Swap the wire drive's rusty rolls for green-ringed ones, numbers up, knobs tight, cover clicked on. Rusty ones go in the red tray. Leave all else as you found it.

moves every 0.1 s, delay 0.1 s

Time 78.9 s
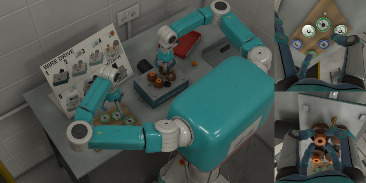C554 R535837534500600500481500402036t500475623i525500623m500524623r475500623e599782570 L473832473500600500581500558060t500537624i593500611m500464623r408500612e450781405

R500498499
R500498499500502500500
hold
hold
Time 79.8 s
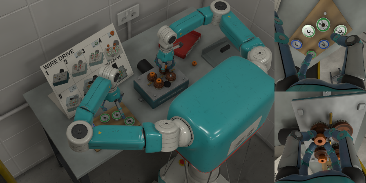C554 R535837534500600500487500401025t500481623i519500623m500519623r480500623e599782570 L473832473500600500581500558060t500537624i593500611m500464623r408500612e450781405

R500498499500448500500t500500499i494500500m500495500r505500500
R500499499500442500500t500505498i493500497m500493497r506500497
R500499499500441500500t500513494i482500490m500483491r516500491
R500499499500440501500t500520489i473500482m500474483r525500483
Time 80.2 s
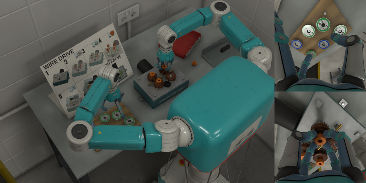C554 R535837534500600499562499422022t500482623i518500624m500517623r483500623e598783570 L473832473500600500581500558060t500537624i593500611m500464623r408500612e450781405

R500498499500440501500t500520488i472500481m500473482r527500483
R501498499501441501500r526500484
R500498499501441500500t500519489
R500497499500441500500
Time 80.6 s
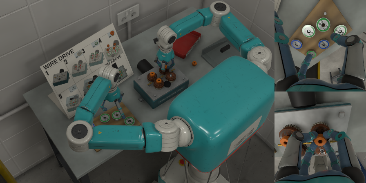C554 R535838534500600500600500497020t500483623i517500623m500517623r483500622e598784570 L473832473500600500581500558060t500537624i593500611m500464623r408500612e450781405

R500497499500440500500i473500482e500499500
R500498499500440501500
R500498499500441501500
R500497499500441500500
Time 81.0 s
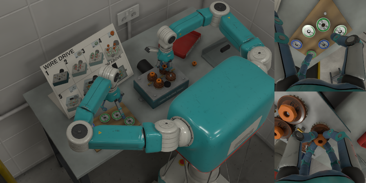C554 R535837534500600500574500567020t500483623i517500623m500517623r483500622e598784570 L473832473500600500581500558060t500537624i593500611m500464623r408500612e450781405

R500498499500440500500
R500498499500440500500
R501497499500441500500
R500498499500441500500
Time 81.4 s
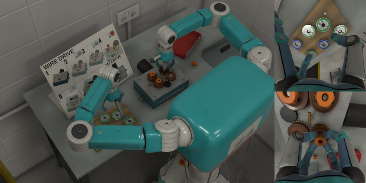C554 R535837534501600500485500599020t500483623i517500623m500517623r483500622e598785570 L473832473500600500581500558060t500537624i593500611m500464623r408500612e450781405

R500498499500441500500
R501497499500441501500e501496500
R500498499500441501500
R500498499500440500500
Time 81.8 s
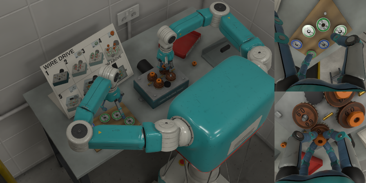C554 R535837534500600500415500552020t500483623i517500623m500517623r483500622e598785570 L473832474500600500581500558060t500537624i593500611m500464623r408500612e450780405

R501498499500440500500
R501498499500440500500
R501498499500445500500
R501497499501466500500
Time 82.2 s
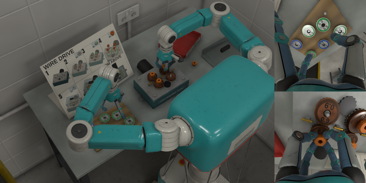C554 R535837534500600500405500470020t500483623i517500623m500517623r483500622e598785570 L473832473500600500581500558060t500537624i593500611m500464623r408500612e450781405

R500496499500486500500
R500496499
hold
hold
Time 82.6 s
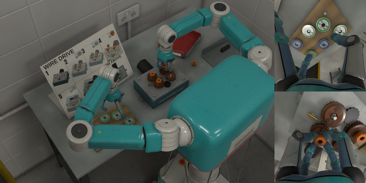C554 R535836533500600500409500458020t500483623i517500623m500517623r483500622e598785570 L473832473500600500581500558060t500537624i593500611m500464623r408500612e450781405

hold
R501486499500512500500
R505474500500526500500
R520474504501539500500
R536483509500547500500
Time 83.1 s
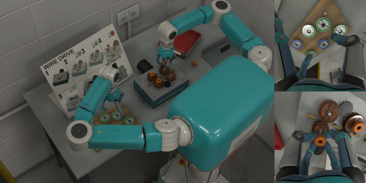C554 R539829534500600500400500491020t500483623i517500623m500517623r483500622e601780571 L473832473500600500581500558060t500537624i593500611m500464623r408500612e450781405

R546490512500551500500
R550497512500552500500
R550502512500552500500
R549507512499553500500e552495507
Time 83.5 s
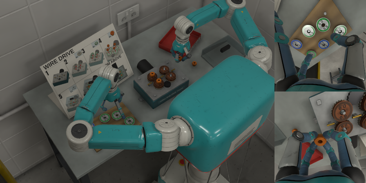C554 R559827539499600501421499562020t500483623i517500623m500517623r483500622e621778577 L473832473500600500581500558060t500537624i593500611m500464623r408500612e450781405

R545517511499553499500
R538527510500552499500
R529537508500553499500
R521543505500552500500
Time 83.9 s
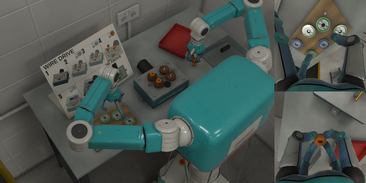C554 R575838544500600500488500599020t500483623i517500623m500517623r483500622e639780578 L473832473500600500581500558060t500537624i593500611m500464623r408500612e450781405

R514548503500553500500
R508548502500552500500
R503539501500550500500
R501527500501546500500e500518500
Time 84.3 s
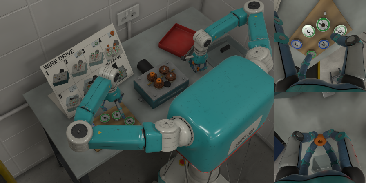C554 R579858545501600499559500580020t500483623i517500623m500517623r483500622e643792577 L473832473500600500581500558060t500537624i593500611m500464623r408500612e450781405

R500516499501529500500
R500507500
R501502500500502500500
hold
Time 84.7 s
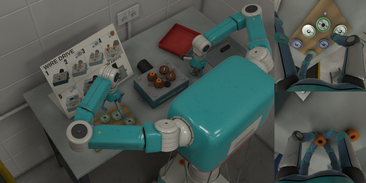C554 R579863544501600500578500562020t500483623i517500623m500517623r483500622e642795577 L473832473500600500581500558060t500537624i593500611m500464623r408500612e450781405

hold
Rt500514492i479499488m500479488r520499489
Rt500505498i492500497m500492497r507500497
Rt500499500i501500500m500501500r499500500
Rt500498500i502500500m500502500r498500500
Rt500497500i503500500m500503500r497500500
Rt500496500i503500500m500504500r496500500
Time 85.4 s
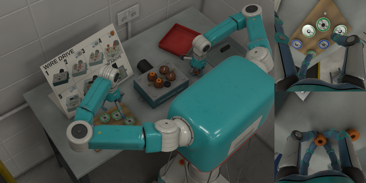C554 R579863544501600500578500562026t500480623i520500623m500519623r481500623e642795577 L473832473500600500581500558060t500537624i593500611m500464623r408500612e450781405

Rt500494500i506500500m500506500r495500500
Rt500496500i505500500
Ri503500500r497500500
hold
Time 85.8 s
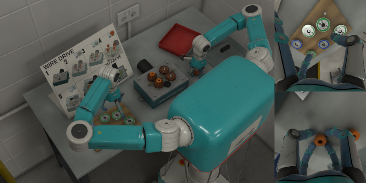C554 R579863544501600500578500562036t500475623i525500623m500525623r476500623e642795577 L473832473500600500581500558060t500537624i593500611m500464623r408500612e450781405

hold
R500497499
R500494499
R500483499
R500472499500503500500
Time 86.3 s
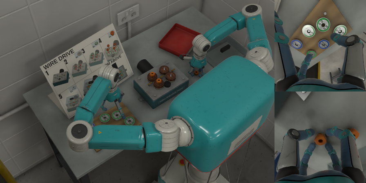C554 R579860544501600500578499562037t500475623i525500623m500525623r475500623e642793577 L473832473500600500581500558060t500537624i593500611m500464623r408500612e450781405

R498460498500517501500
R495452495500533500500
R488451491500541500500
R481454486500543500500e475476500 Le500500499
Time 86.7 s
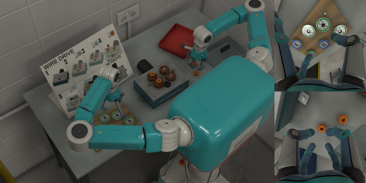C554 R576842543500600500596500527037t500475623i525500623m500525623r475500623e640784578 L473832473500600500581500558060t500537624i593500611m500464623r408500612e450781405

R473462481499544500500
R466471477499544500500
R461481474500543500500
R458489472500543500500
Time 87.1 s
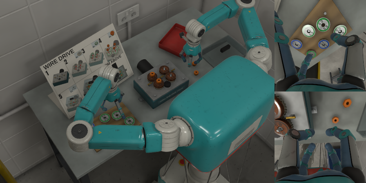C554 R562829534500600500593500463037t500475623i525500623m500525623r475500623e621778577 L473832473500600500581500558060t500537624i593500611m500464623r408500612e450781405

R458494471500543500500
R458497471500543500500
R458498471500543500500
R457500471500544501500
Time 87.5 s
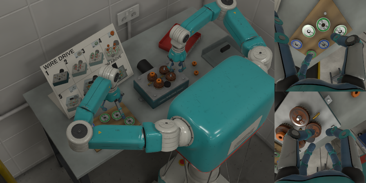C554 R544828522501600500553499415037t500475623i525500623m500525623r475500623e599776569 L473832473500600500581500558060t500537624i593500611m500464623r408500612e450781405

R458502472500544501500
R462507474500543501500
R475514483500543500500
R489519493500542500500
